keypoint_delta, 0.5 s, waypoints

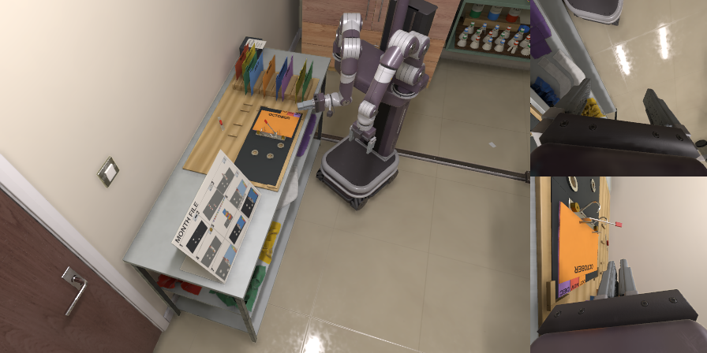R 87 1355 1388, -99 10 -11, -8 -98 -19, 9. L 351 1369 1142, 0 100 0, 65 0 -76, 94. Base. Camera 1482, -5 81 58, 100 6 0

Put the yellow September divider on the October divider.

R373368611512527461523522422 L500500501499499499499500499 B500500500
